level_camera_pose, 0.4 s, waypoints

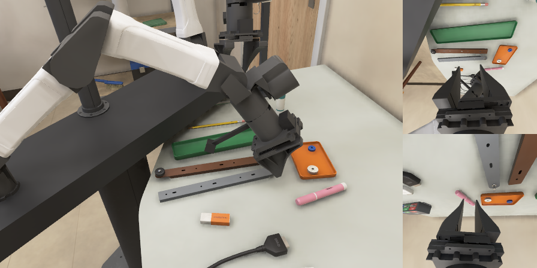R 128 481 501, 56 82 -14, 24 0 97, 26. L 54 336 697, -3 94 -34, 98 10 19, 44. Camera 544, -5 60 80, 100 8 0
R532620375556582486524500597026 L513584424497594466598510519044

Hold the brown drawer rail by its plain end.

R526624398557582504492501600044 L514584436498594466598509520044
